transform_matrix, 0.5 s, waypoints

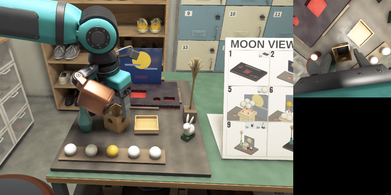R 462 281 78, 3 13 -99, 97 -24 0, 70. Camera 729 -166 433, -31 79 -53, 93 36 0
matrix: 0.236 0.971 0.035 0.462 0.962 -0.239 0.132 0.281 0.137 0.002 -0.991 0.078; gripper: 0.070

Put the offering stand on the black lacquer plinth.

matrix: 0.237 0.971 0.036 0.463 0.962 -0.239 0.133 0.283 0.137 0.003 -0.991 0.057
